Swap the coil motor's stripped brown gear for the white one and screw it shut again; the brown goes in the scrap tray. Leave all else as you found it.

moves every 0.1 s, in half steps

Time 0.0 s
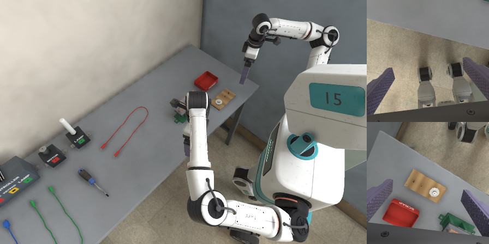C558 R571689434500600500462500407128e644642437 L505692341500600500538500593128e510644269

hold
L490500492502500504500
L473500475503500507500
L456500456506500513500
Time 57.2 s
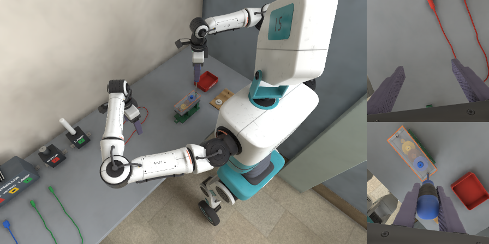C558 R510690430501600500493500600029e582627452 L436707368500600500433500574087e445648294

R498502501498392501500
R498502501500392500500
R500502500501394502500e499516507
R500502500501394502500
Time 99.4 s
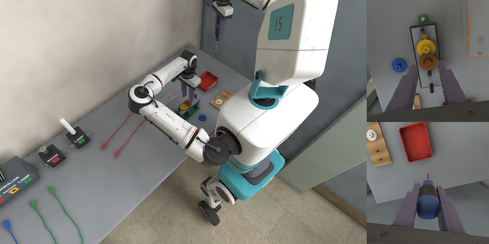C558 R541678495501600500460500592029e604631461 L499720418500600500428500570037e457642357

L500548500
L502530499
hold
hold
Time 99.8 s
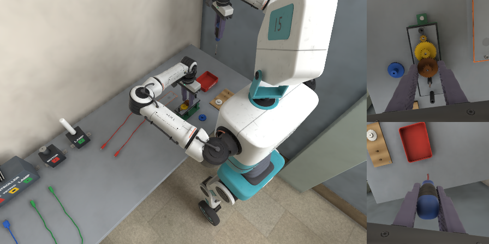C558 R541678495501600500460500592029e604631461 L499727418500600500429500570037e457645358

L500500500502500499474
hold
hold
hold
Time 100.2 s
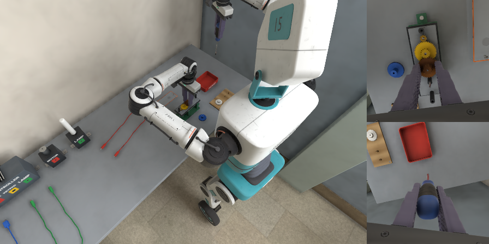C558 R541678495501600500460500592029e604631461 L499727418500600501429500570016e456645358

hold
hold
hold
L500498500498500501496
hold
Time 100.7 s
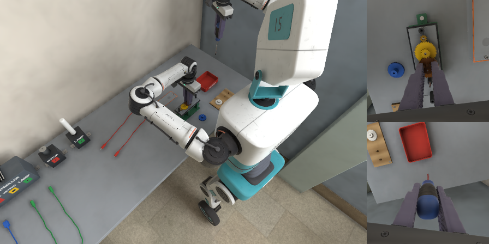C558 R541678495501600500460500592029e604631461 L499727418500600500429500570014e457645358

hold
hold
L500488500
L501472502
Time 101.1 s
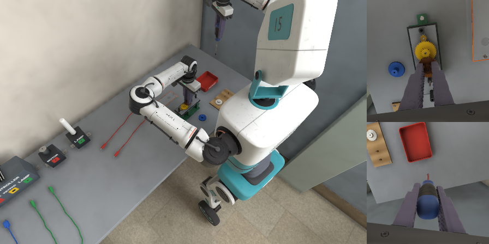C558 R541678496501600500460500592029e604631461 L499726418500600500429500570014e457644358

L499454507500496500500
L496444520502492499500
L491456548502488499500
L488474576500484500500
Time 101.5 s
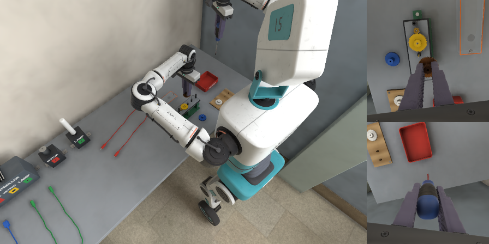C558 R541678495501600500460500592029e604631461 L497715426500600500424500564014e459640360

L487488592498480501500
L486494594501480502500
L487494587503482503500
L487492578503484501500
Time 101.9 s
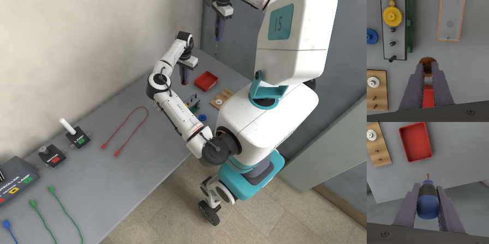C558 R541678495501600500460500592029e604631461 L495713446500600499415501553014e471643373

L489492562503488501500
L491494544503492501500
L495496522
L498498505501498502500
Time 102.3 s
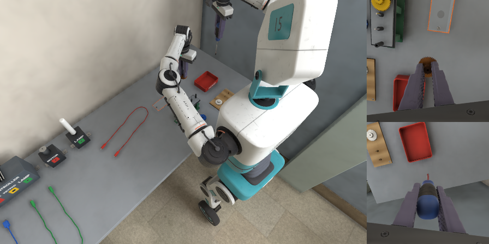C558 R541678496501600500460500592029e604631461 L493712454500600500412500548014e480645380

L498500501
hold
hold
B500500499
B500500490
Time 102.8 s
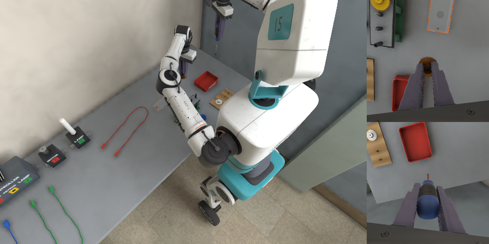C558 R542678496501600500460500592029e605631461 L493712454500600500412500548014e480645380

B500500474
L504500500 B500500457
R505500502 L505500502 B500500445
B500500440
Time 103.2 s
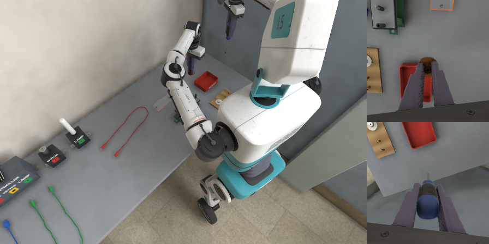C558 R560678498501600500472500596029e619631456 L507712463500600500419500558014e485645391

R502498499 B500500442
B500500451
B500500464
B500500481
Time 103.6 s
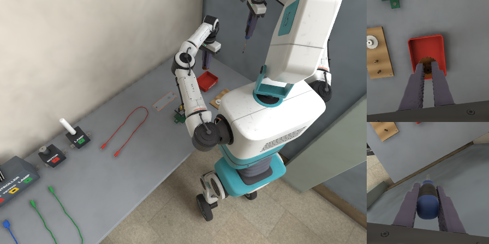C558 R585678499500600500486500599029e636631448 L527712472499600500428499570014e494645404

R496500500
L496500500
hold
hold
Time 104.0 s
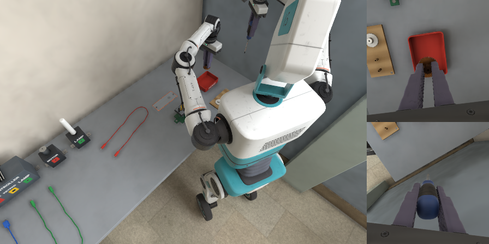C558 R585678498501600500487500599029e636631448 L527712472500600500429500570014e494645404

L500502500
L500520500
L500542500
L500560500
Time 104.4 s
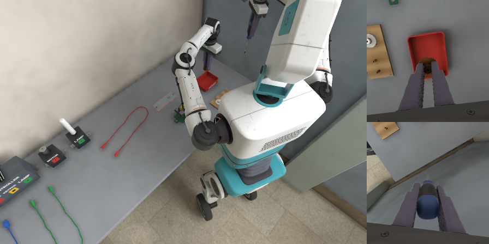C558 R586678498501600500487500599029e636631447 L527716472500600500429500570014e494647405

L502570499
L501574497
L501576497
L500574500
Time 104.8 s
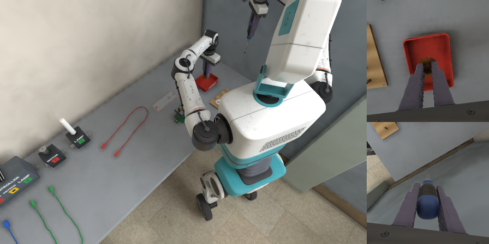C558 R586678498501600500487500599029e636631447 L527733472500600500429500570014e493655406

L501570502
L500558500
L500542500
L500524500
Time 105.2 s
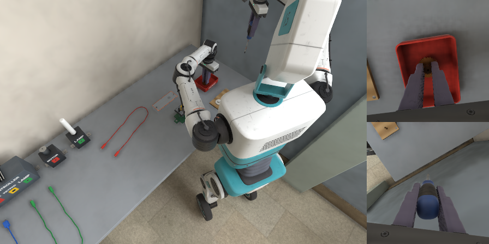C558 R586678498501600500487500599029e636631447 L527746472500600500429500570014e494663406

L500510500500500500522
hold
hold
hold
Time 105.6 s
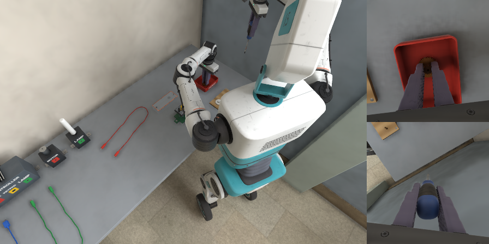C558 R586678498501600500487500599029e636631447 L527747472500600500429500570014e494663406

hold
hold
hold
hold
L500478500
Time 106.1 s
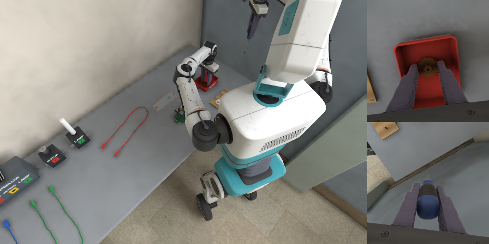C558 R586678498501600500487500599029e636631447 L528747472500600500429500570036e494663406

L501452497
L504432485
L512428468
L525448445
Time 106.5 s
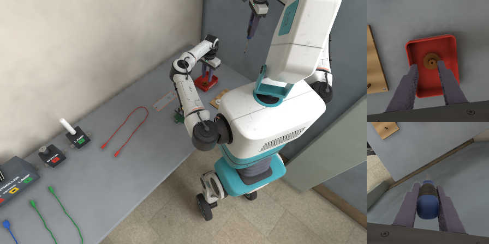C558 R586678498501600500487500599029e636631447 L529734468500600501429499570036e490655405

L537476422
L541494411
L540502409497498499500e474478486
L539506412e481476487
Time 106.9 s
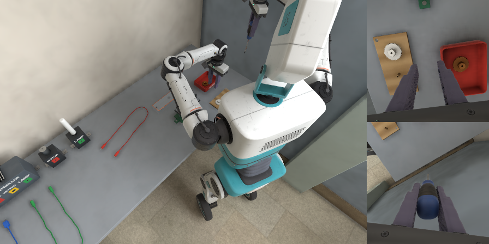C558 R586678498501600500487500599029e636631447 L537731450500600501429499570036e482648401

L537506417e490482492
L530504431e494494496
L521502451e497494497
L513502475e500500500
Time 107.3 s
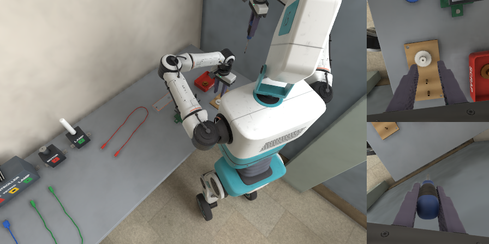C558 R586678498501600500487500599029e636631447 L544731435500600500428500570036e480645400

Le500502500
hold
hold
L502516499
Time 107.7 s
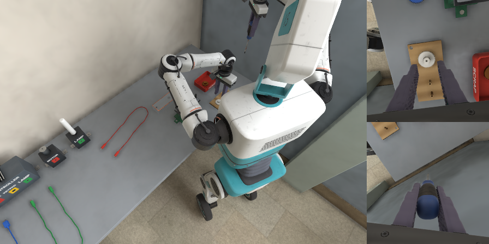C558 R586678498501600500487500599029e636631447 L545732434500600500428500570036e481646400

L504534498
L502548499
L502554499
L502546499502498499500
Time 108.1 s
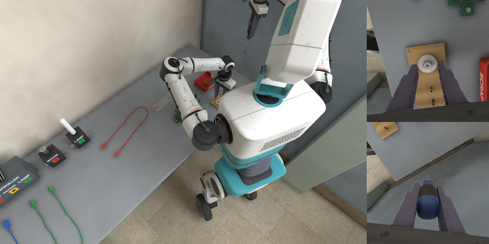C558 R586678498501600500487500599029e636631447 L545741434500600500428500570036e482651401

L500534500
L500518500
hold
hold
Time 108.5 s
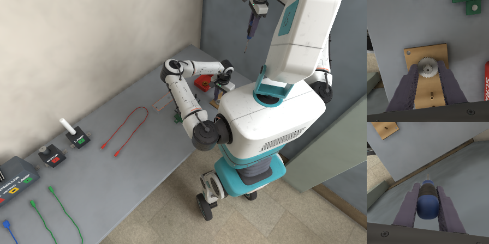C558 R586678498501600500487500599029e636631447 L545746434500600500428500569036e482653402

L500500500500500500475
hold
hold
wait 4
L500498500500500500496
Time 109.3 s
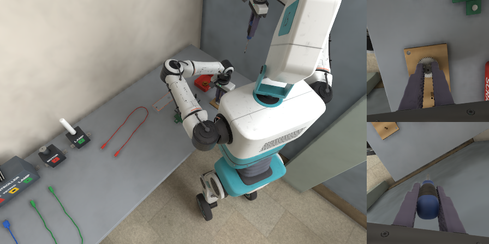C558 R586678498501600500487500599029e636631447 L545746434500600500428500569014e482653402

hold
hold
hold
L500488500
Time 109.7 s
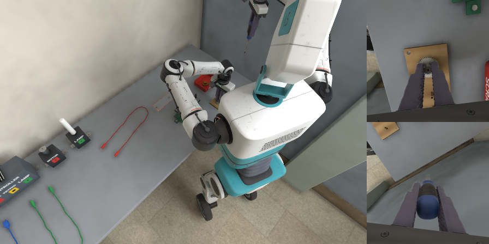C558 R586678498501600500487500599029e636631447 L545746434500600500428500569014e482653402

L498474501500502500500
L498456501500504500500
L496440500500508500500
L481428502500514500500
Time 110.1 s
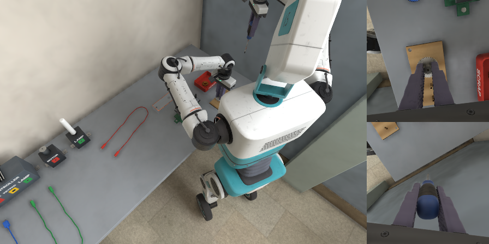C558 R586678498501600500487500599029e636631447 L545736434500600501430500572014e480648400

L466422502498518501500
L449428504498520501500
L437438507500520500500
L435446507500518500500
